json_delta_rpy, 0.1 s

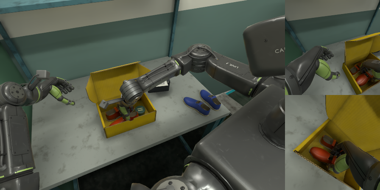R 459 90 42, -21 1 -98, 97 -15 -21, 35, tips 15 22 124, 21 73 126, 4 71 125, -13 67 121, -28 68 109. L 563 260 200, -9 -55 -83, -96 28 -8, 60, tips 15 -9 124, 21 -84 125, 4 -85 125, -13 -85 121, -27 -86 109. Base. Camera 37 305 657, 57 -42 -71, -59 -81 1

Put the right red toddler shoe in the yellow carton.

{"right": {"grip": 0.47, "ring": {"ring_x": 0.0, "ring_y": 3.5, "ring_z": -0.1}, "little": {"little_x": 0.0, "little_y": 1.4, "little_z": 0.0}}}
